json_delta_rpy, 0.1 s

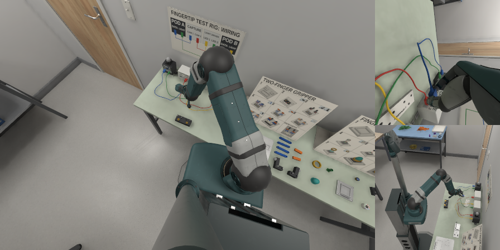R 548 369 112, 66 -12 -74, 16 99 -2, 6, tips 16 32 124, 17 60 126, 7 45 62. Base. Camera -6 188 894, 35 10 -93, 27 -96 0

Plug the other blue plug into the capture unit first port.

{"arm": {"position": {"x": 18.7, "y": 16.3, "z": -5.6}, "rotation": {"roll": 0.3, "pitch": 0.6, "yaw": -0.2}, "grip": 0.00, "thumb": {"thumb_x": 0.4, "thumb_y": 1.8, "thumb_z": -1.1}, "index": {"index_x": 0.6, "index_y": -1.9, "index_z": -1.3}}}
